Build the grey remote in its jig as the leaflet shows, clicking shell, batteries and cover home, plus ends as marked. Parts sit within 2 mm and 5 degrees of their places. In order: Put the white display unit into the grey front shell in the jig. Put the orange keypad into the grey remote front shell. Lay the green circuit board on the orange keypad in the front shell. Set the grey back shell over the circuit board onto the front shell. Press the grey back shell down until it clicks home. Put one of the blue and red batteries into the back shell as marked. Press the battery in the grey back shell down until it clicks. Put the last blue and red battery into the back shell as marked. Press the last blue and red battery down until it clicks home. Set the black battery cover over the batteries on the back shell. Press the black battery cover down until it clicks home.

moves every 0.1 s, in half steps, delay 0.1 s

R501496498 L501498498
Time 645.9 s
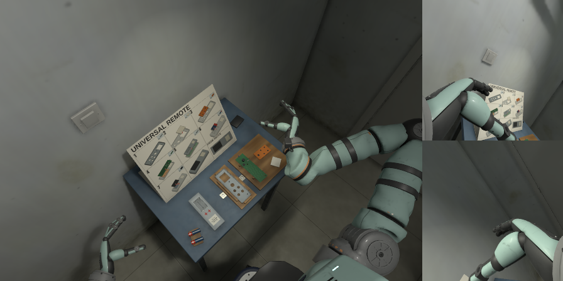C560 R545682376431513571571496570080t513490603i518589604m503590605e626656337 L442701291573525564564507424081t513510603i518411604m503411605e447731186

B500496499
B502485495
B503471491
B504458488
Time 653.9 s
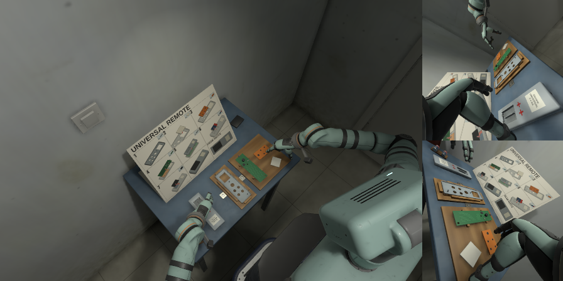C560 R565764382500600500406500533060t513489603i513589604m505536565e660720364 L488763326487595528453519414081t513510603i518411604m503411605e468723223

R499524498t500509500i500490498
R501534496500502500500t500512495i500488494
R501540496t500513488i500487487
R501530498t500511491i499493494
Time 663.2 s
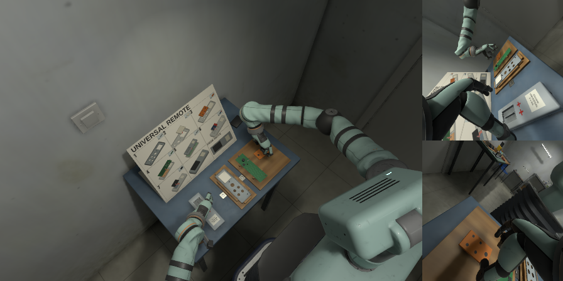C560 R550772392497600501560503420032t513508592i513570592m505536562e599709384 L488763326487595528453519414081t513510603i518411604m503411605e468723223

hold
hold
R501514498
R501532498
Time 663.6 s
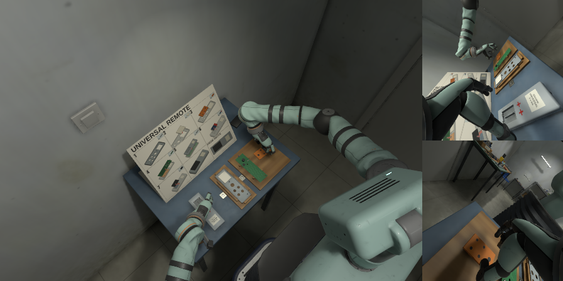C560 R551772393500600500564500424032t513508592i513570592m505536562e598708383 L488763326487595528453519414081t513510603i518411604m503411605e468723223

R502538499
R502532499
R501518498
hold
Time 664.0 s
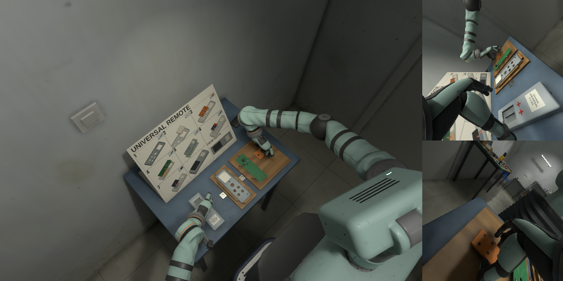C560 R551780393500600499564499423032t513508592i513570592m505536562e595713380 L488763326487595528453519414081t513510603i518411604m503411605e468723223

hold
hold
R502496499t500505499i500495500
hold
hold
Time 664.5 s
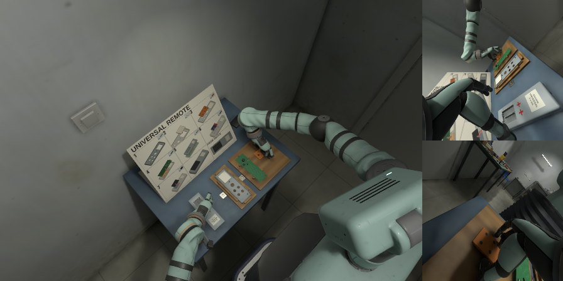C560 R551781393500600500564500423031t513509592i513569592m505536562e595713380 L488763326487595528453519414081t513510603i518411604m503411605e468723223

Rt500504499i501495499
Rt501504500i501495500
Ri501495500
Rt500501500i500499500
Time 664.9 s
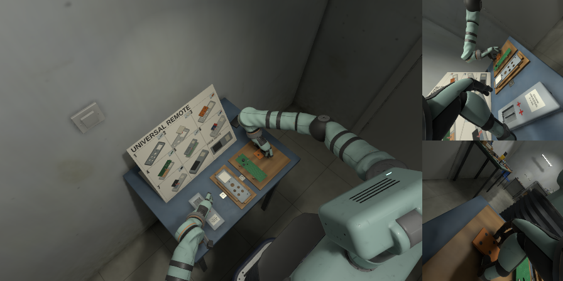C560 R551781393500600500564500423023t514514591i514563592m505536562e595713380 L488763326487595528453519414081t513510603i518411604m503411605e468723223

Rt499502499i500497498m500500498
Rm500500497
Rt500504499i500495499
Rm500500497
Rm500500497
hold
